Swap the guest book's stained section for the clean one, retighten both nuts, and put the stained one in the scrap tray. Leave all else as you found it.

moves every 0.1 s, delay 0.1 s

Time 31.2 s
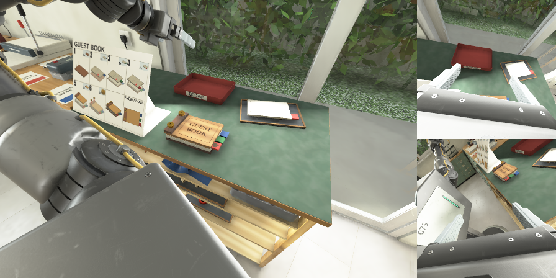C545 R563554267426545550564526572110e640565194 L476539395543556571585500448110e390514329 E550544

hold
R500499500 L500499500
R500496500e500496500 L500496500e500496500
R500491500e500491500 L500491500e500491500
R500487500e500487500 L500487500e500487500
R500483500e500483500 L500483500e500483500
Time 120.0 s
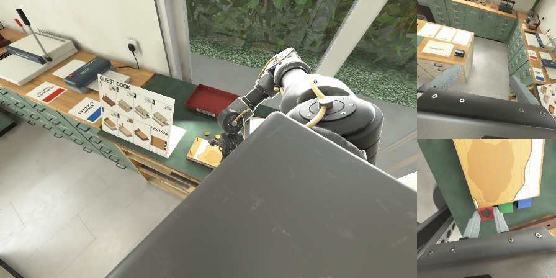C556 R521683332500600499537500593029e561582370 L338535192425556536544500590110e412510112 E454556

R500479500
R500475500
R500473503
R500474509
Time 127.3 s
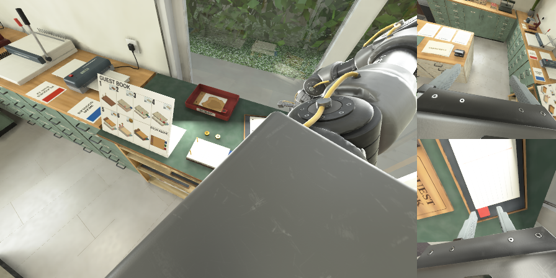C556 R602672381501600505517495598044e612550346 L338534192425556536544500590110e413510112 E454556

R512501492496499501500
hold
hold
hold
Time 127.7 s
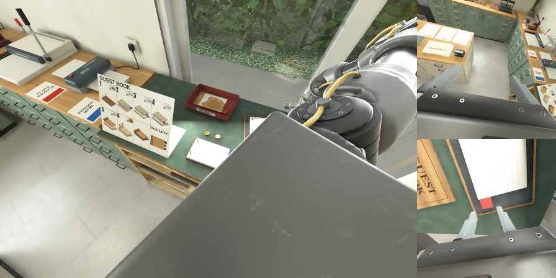C556 R606673378500600500516500599044e613550345 L338534192425556536544500590110e413510112 E454556

R500500500
hold
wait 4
R499503500
R499508501500499500500
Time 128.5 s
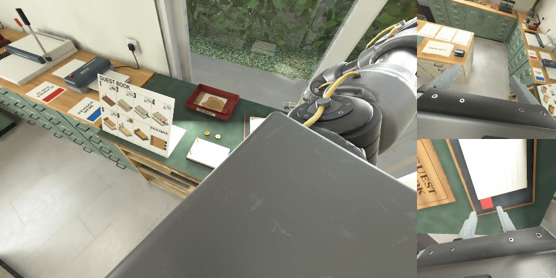C556 R606673378500600500516500599044e613550345 L338534192425556536544500590110e413510112 E454556

R498515501500498500500
R498519501500498499500
R497522501500498500500
R498520501
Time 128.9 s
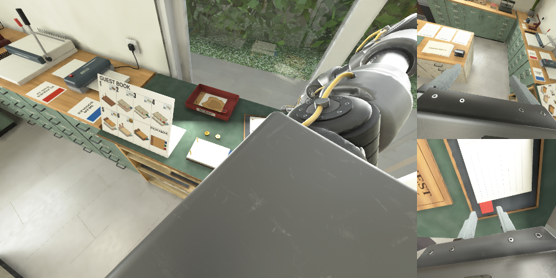C556 R605679378500600500514500599044e610553348 L338534192425556536544500590110e413510112 E454556

R499515501500499500500
R500509500
hold
hold
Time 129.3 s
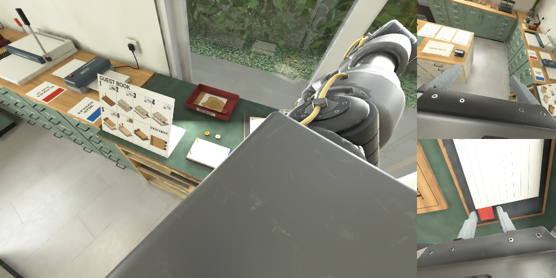C556 R605684378500600500513500599044e606557352 L338534192425556536544500590110e413510112 E454556

R500500500
R500500500500500500460
R500500500500500500460
R500500500500500500462
hold
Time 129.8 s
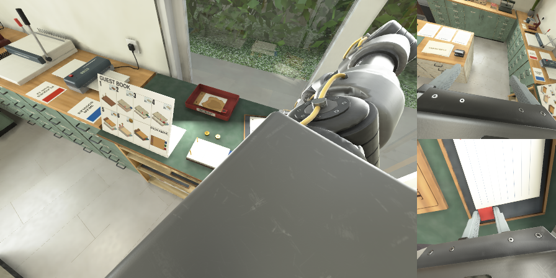C556 R605684378500600500513500599030e606557352 L338534192425556536544500590110e413510112 E454556

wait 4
R500496500
R500491500
R500483500
R499476500
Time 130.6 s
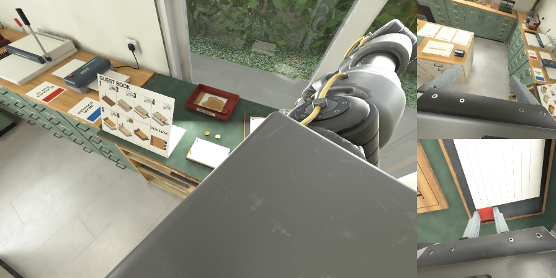C556 R605683378501600500513500599029e607556351 L338534192425556536544500590110e413510112 E454556

R496469498
R490469495500501501500
R479475489500502500500
R468482484500503500500
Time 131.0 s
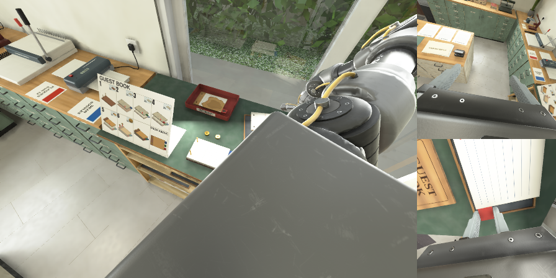C556 R604673378500600500513500599029e612550346 L338534192425556536544500590110e413510112 E454556

R456491478500504501500
R449496474500504501500
R444499471500504501500
R443499471500504501500
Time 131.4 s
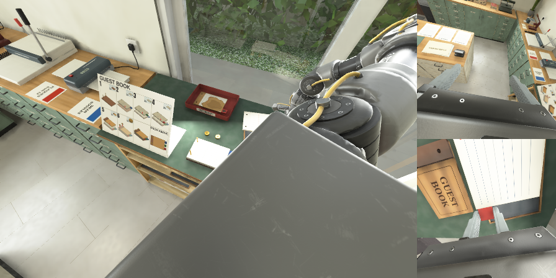C556 R589668370500600500518500598029e613548344 L338534192425556536543500590110e413510112 E454556

R443500471500505501500
R444500472500505500500
R444500472500504500500
R444499472500504501500
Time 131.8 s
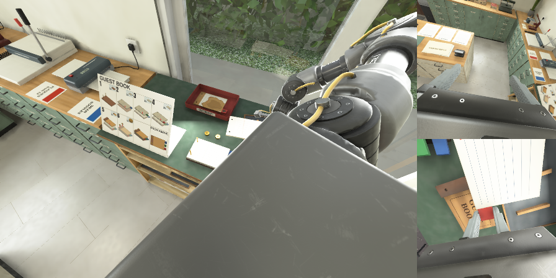C556 R568668359501600500524500597029e608552350 L338534192425556536543500590110e413510112 E454556

R444499471500504501500e463523527
R443499471499505501500e455523530
R443499472500504500500
R444500471500504500500
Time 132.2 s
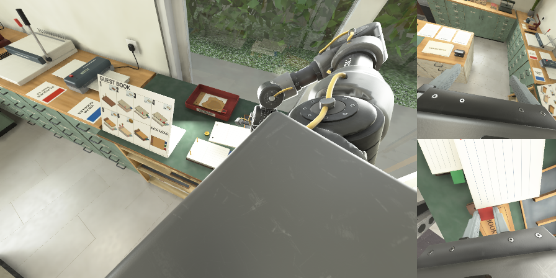C556 R546669348500600500530500595029e594562360 L338535192425556536544500590110e412510112 E454556

R446501472500504500500
R450502475500504501500
R461503480500503501500
R471504484500502501500
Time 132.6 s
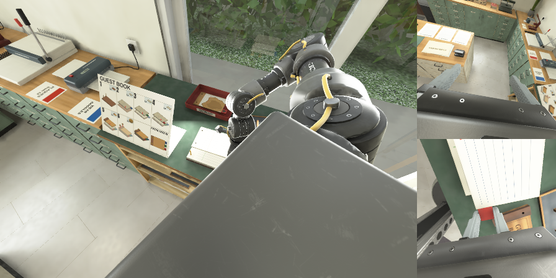C556 R526669338501600499535500594029e571572370 L338535192425556536543500590110e413510112 E454556

R484504491
R493504496
R499503499501501501500
hold
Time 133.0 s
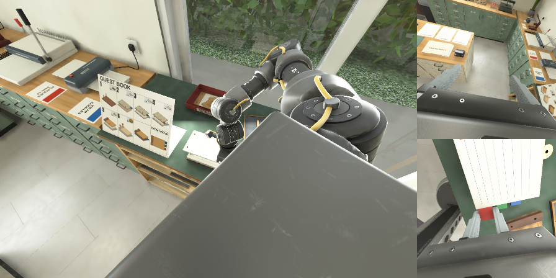C556 R518671334500600499537501593029e560577372 L338535192425556536544500590110e413510112 E454556

R500500500
hold
hold
hold
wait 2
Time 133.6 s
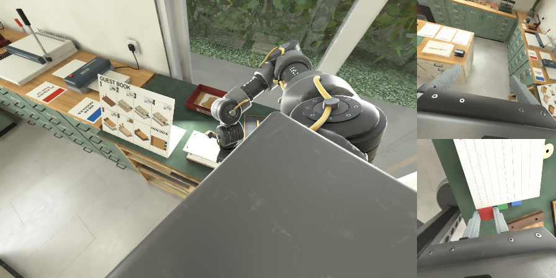C556 R518671334500600500538500593029e560577372 L338535192425556536544500590110e412510112 E454556

hold
R503501499
R506503498
R508506497500499500500
R508508497
R506508498
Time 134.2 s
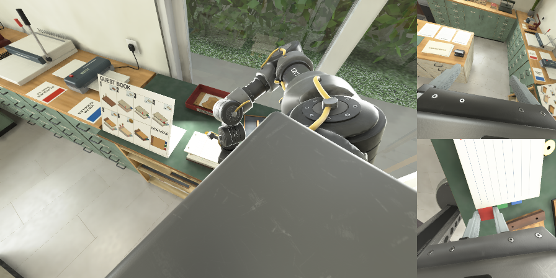C556 R520672333500600500537500593029e561578371 L338535192425556536544500590110e413510112 E454556

R503507499
R501505499
hold
hold
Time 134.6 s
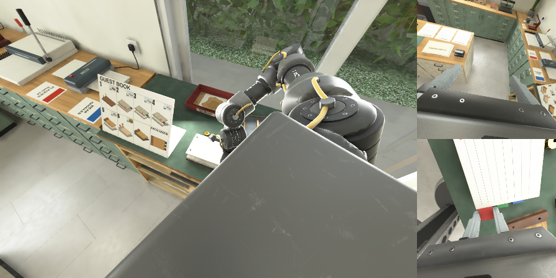C556 R521675332500600500537500593029e563579370 L338535192425556536544500590110e412510112 E454556

hold
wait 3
R500502501
R500505501
R500506501
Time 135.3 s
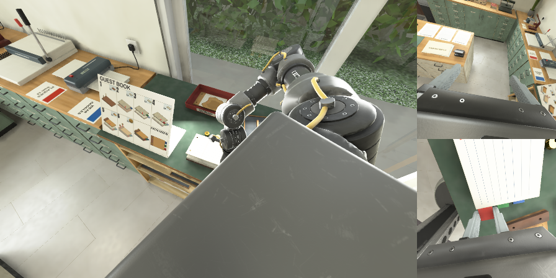C556 R521676332500600500537500593029e563580370 L338535192425556536544500590110e412510112 E454556

R501504501
R500502499
R499501498
hold
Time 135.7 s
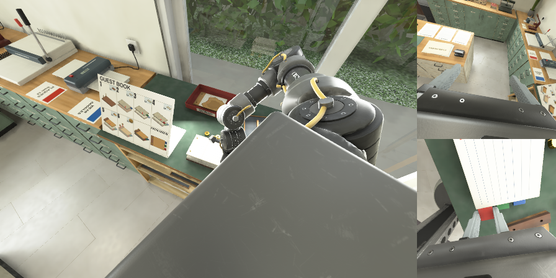C556 R521678333500600500537500593029e563580370 L338535192425556536544500590110e412510112 E454556

R498500499
R499501502
R500501503
R501501502
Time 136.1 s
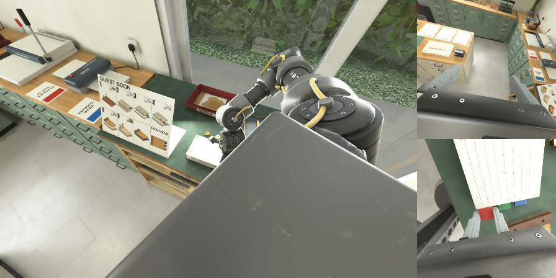C556 R521678332500600500537500593029e562581370 L338535192425556536544500590110e413510112 E454556

Re499498501
R500500499
hold
hold
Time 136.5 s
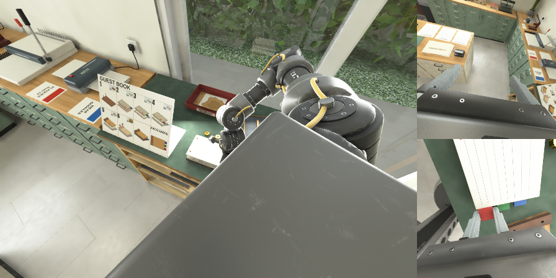C556 R521678333500600500537500593029e562580370 L338535192425556536544500590110e412510112 E454556

hold
hold
R500502500
R500505500
R500509500
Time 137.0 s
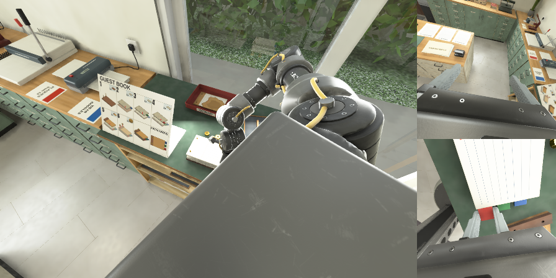C556 R521679332500600500537500593029e562581370 L338535192425556536544500590110e412510112 E454556

R500511500
R500510500
R500507500500500500515
R500503500
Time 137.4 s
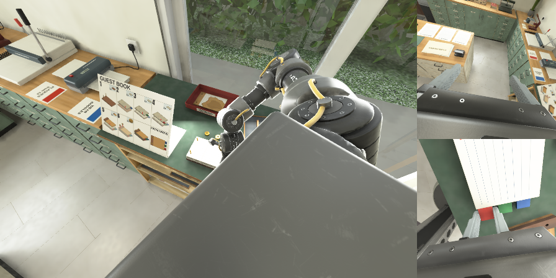C556 R521683332500600499537500593029e562583369 L338535192425556536544500590110e413510112 E454556

hold
hold
hold
hold
R500496500
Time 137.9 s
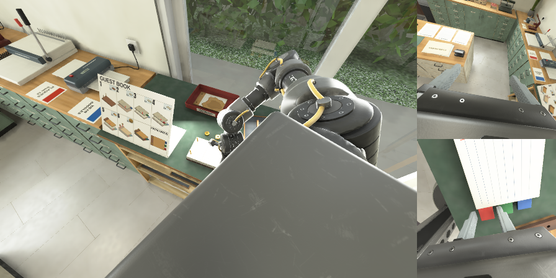C556 R521683332500600499537500593044e562583369 L338535192425556536544500590110e413510112 E454556

R500490500
R500481500
R502475500500501500500
R504472501501504500500
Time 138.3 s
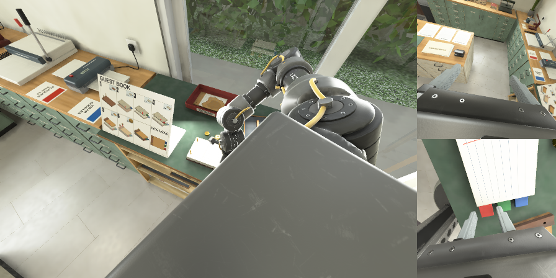C556 R521679332500600499537500593044e562581370 L338535192425556536544500590110e413510112 E454556

R506475503502508500508
R509482506504513499500
R512489507505516499500
R515495508505518499500
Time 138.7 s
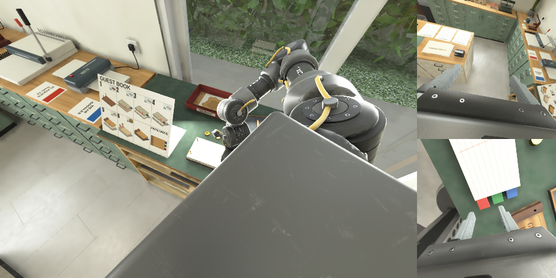C556 R524670334500600503548497588052e564576371 L338535192425556536544500590110e412510112 E454556

R516497509506520500500
R516498509506520501500
R515498509506520501500e507495499
R516499509506520501500
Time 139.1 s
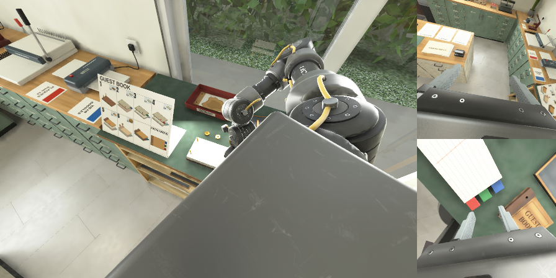C556 R530669337502599510569492572052e568575370 L338535192425556536544500590110e413510112 E454556

R515499509507520501500
R516499509507521502500
R516500509507521503500
R516501509507520503500
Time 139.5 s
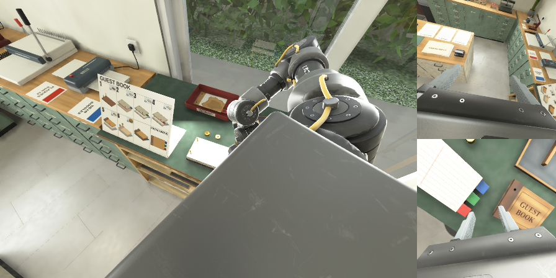C556 R536668341503598518586488549052e571574370 L338535192425556536544500590110e413510112 E454556

R516503509507519503500
R516503509507519503500
R516503509507520504500
R515503509507520505500
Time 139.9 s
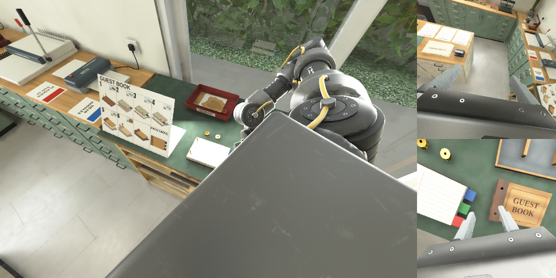C556 R542669344505596526596489524052e575573368 L338535192425556536544500590110e412510112 E454556

R515503509507519505500
R515503508507518505500
R514502508507517505500
R512502507506515505500
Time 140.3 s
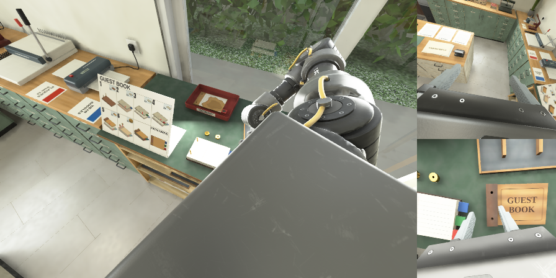C556 R547670347506594534600494498052e581573366 L338535192425556536544500590110e412510112 E454556

R510502506505512504500
R507501504503508503500
R504500502502505502500
hold
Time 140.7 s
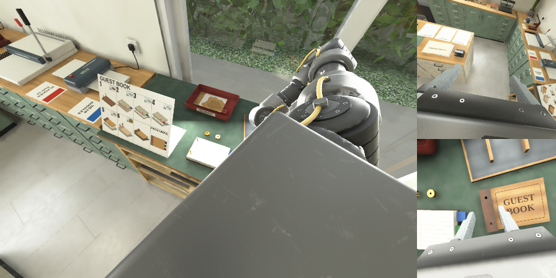C556 R551671350507592538599499483052e586572363 L338535192425556536544500590110e413510112 E454556

hold
hold
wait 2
R500504500
R500509500
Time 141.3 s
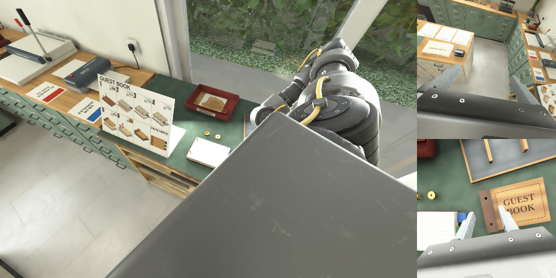C556 R551671350507592539598500482052e587572363 L338535192425556536544500590110e413510112 E454556

R500517500
R500523500
R500527500
R500526500e497511498
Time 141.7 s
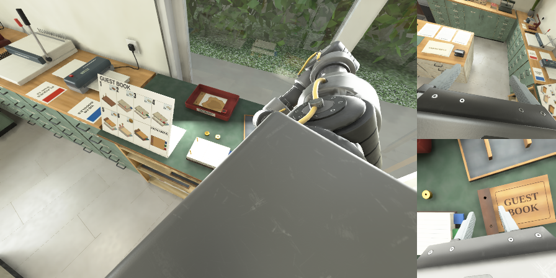C556 R551677350507592539598500482052e588574362 L338535192425556536544500590110e413510112 E454556

R500521500
R499515500
R499509500
R499504500
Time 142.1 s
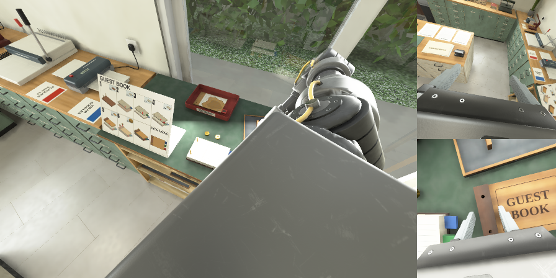C556 R551685350507592539598500482052e587578361 L338535192425556536544500590110e413510112 E454556

hold
hold
R500500500500500500460
R500500500500500500460
R500500500500500500460
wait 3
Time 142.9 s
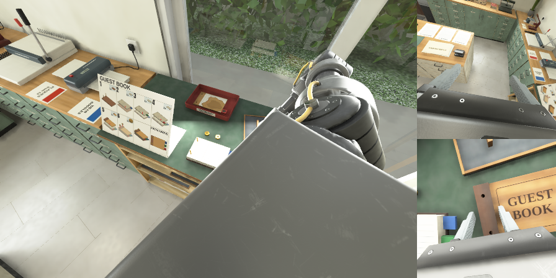C556 R551686350507592539598500482052e587578361 L338535192425556536544500590110e413510112 E454556

R500500500500500500460
R500500500500500500465
hold
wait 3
R500496500
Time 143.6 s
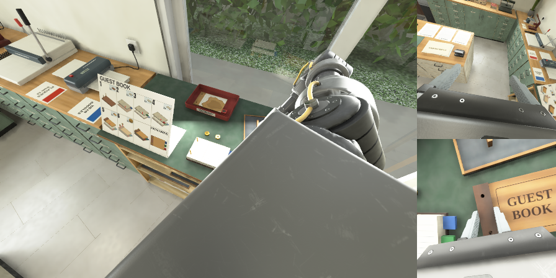C556 R551686350507592539598500482033e587578361 L338535192425556536544500590110e413510112 E454556

R500491500
R501483500
R501476500
R499468499
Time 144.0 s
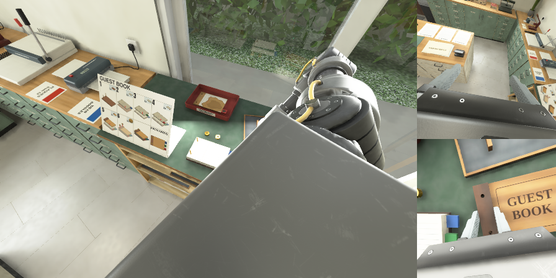C556 R551682350507592538598500482033e588577361 L338535192425556536544500590110e412510112 E454556

R497465499
R490470501499501499500e465498519
R481476503499502499500e437504528
R467484507500503499500e404503533
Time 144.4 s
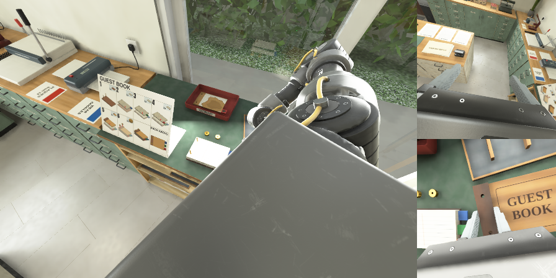C556 R548670349506593537598501482033e585573364 L338535192425556536543500590110e412510113 E454556

R455491510501505498500e385498531
R445496512502506498500e380489522
R441498511502506498500e397486510
R438498509501506499500e411480500
